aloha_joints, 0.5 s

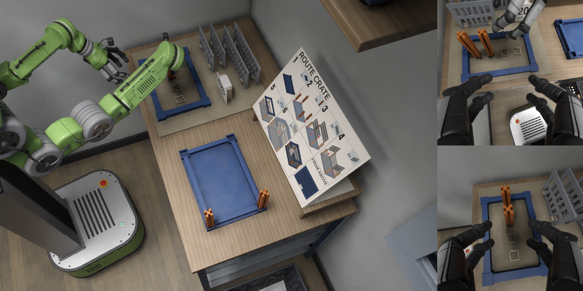R joints -14 11 56 36 63 -101 64, 615 75 185, 17 58 -79, 96 -29 -1, 58, tips 18 -37 146, 18 37 147, -18 36 146, -18 -37 147. L joints -9 -53 70 102 38 -103 112, 445 115 203, 53 -19 -83, -34 -94 0, 59, tips 18 37 147, 18 -37 147, -18 -37 147, -18 37 147. Torso joints 759. Base. Camera 328 -838 1268, 22 42 -88, 87 -49 -2
[-0.152, -0.928, 1.222, 1.786, 0.669, -1.801, 1.963, 0.46, 0.018, 0.037, 0.147, 0.018, -0.037, 0.147, -0.018, -0.037, 0.147, -0.018, 0.037, 0.147, -0.252, 0.195, 0.980, 0.636, 1.095, -1.755, 1.122, 0.46, 0.018, -0.037, 0.146, 0.018, 0.037, 0.147, -0.018, 0.036, 0.146, -0.018, -0.037, 0.147, 0.759, 0.000, 0.000, 0.000]

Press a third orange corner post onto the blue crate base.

[-0.151, -0.930, 1.222, 1.789, 0.672, -1.801, 1.962, 0.47, 0.018, 0.037, 0.147, 0.018, -0.038, 0.147, -0.018, -0.038, 0.147, -0.018, 0.038, 0.147, -0.318, 0.426, 0.785, 0.501, 1.090, -1.675, 0.982, 0.46, 0.018, -0.037, 0.146, 0.018, 0.038, 0.147, -0.018, 0.036, 0.146, -0.018, -0.036, 0.146, 0.759, 0.000, 0.000, 0.000]
